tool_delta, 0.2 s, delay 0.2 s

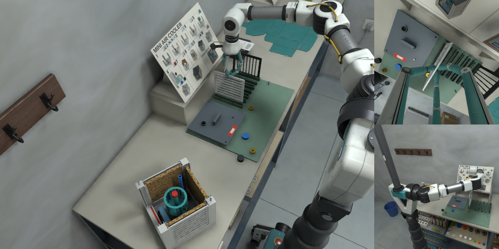R 133 1016 1118, -2 100 -3, 50 3 86, 4, tips 0 -8 200, 8 4 199, -7 4 199. Base. Camera 1217, -5 78 63, 100 7 0

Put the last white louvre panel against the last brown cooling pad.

R500499481500500500496t500509497i497493498m504493498 B500500500
